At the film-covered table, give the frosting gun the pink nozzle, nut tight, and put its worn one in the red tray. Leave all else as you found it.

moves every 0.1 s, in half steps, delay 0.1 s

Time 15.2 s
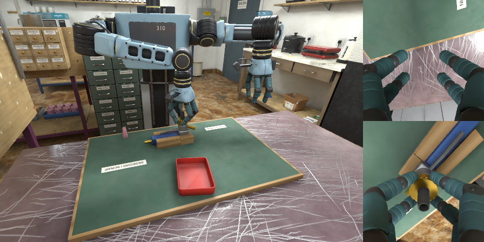C528 R503583409502600502405502533013t520486628i519515629m481515629r481485629e427515416 L569560411508600500498500600041t519529631i519471631m481471631r481529631e598512480

R498496504496352498500
R498496504496352498500
R498496504496352498500
R499496502496354498500
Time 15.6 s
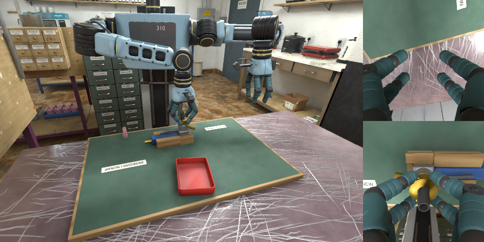C528 R503583409502600501415502447013t520486628i519515629m481515629r481485629e427515416 L569560411508600500498500600041t519529631i519471631m481471631r481529631e598512480

R499496502497354496500
R499496502496352498500
R498496504496352498500
R498496504496352498500t498529482i501455462m501456463r501544463
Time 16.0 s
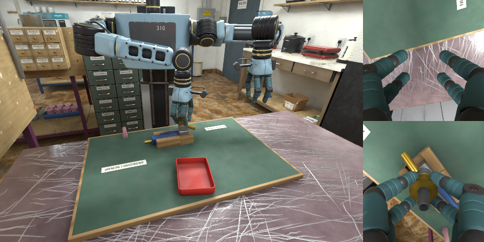C528 R503583409502600501487501401013t520486628i519515629m481515629r481485629e427515416 L569560411508600500498500600041t519529631i519471631m481471631r481529631e598512480

R499496502498354499500i501455462m501456463r501544463
R499494502498352499500i501455463m501456463r501544463
R499494502498352499500i501456463m501456463r501544463
R498496504496360498500i501456463m501456463r501544463
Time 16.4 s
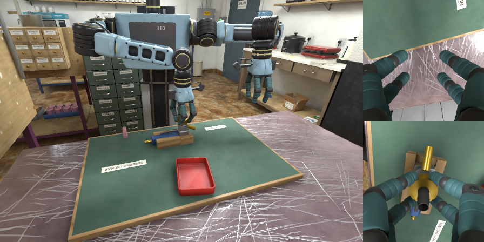C528 R503583409502600501568499427013t520486628i519515629m481515629r481485629e427515416 L569560411508600500498500600041t519529631i519471631m481471631r481529631e598512480

R498496504498402499500i501456463m501456463r501544463
R498496504498450499500i501456463m501456463r501544463
Ri501456462m501456463r501544463
Rt498525486i502460470m502460470r502540470
